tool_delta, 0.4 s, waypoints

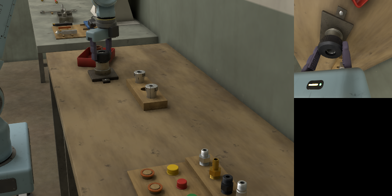R -138 409 1422, 0 100 1, 63 0 78, 57. Camera 489, 0 38 93, 100 1 0

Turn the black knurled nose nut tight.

R475488500501499607491
